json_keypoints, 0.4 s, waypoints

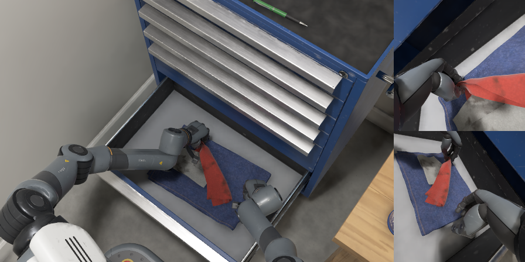R 548 -55 256, -27 -6 -96, 74 63 -25, 30, tips 16 24 123, 26 70 125, 6 70 125, -15 71 121. L 624 215 214, -1 -1 -100, -100 -2 1, 0, tips 17 -39 123, 24 -56 125, 6 -54 124, -13 -49 121. Base. Camera 145 -284 1879, 28 30 -91, 63 -77 -6
{"right": {"points": [581.0, -48.6, 370.9, 529.8, -71.2, 261.8, 566.6, -39.6, 249.5], "thumb": [16.5, 23.6, 123.4], "index": [25.6, 70.0, 124.9], "middle": [5.6, 70.2, 124.8], "ring": [-14.7, 70.7, 121.4]}, "left": {"points": [624.8, 215.9, 333.9, 614.0, 214.7, 214.0, 634.0, 215.1, 213.8], "thumb": [17.0, -39.4, 122.8], "index": [24.2, -55.5, 124.7], "middle": [5.6, -54.0, 123.6], "ring": [-12.8, -49.4, 121.2]}, "base": [0.0, 0.0, 0.000]}

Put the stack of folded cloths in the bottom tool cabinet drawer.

{"right": {"points": [581.0, -48.6, 370.9, 529.8, -71.2, 261.9, 566.6, -39.6, 249.5]}, "left": {"points": [643.7, 203.8, 374.1, 621.3, 196.6, 256.0, 641.2, 197.0, 253.9], "thumb": [22.0, -73.4, 104.7], "index": [22.3, -34.4, 114.4], "middle": [5.6, -44.8, 119.2], "ring": [-12.8, -49.3, 121.2]}}
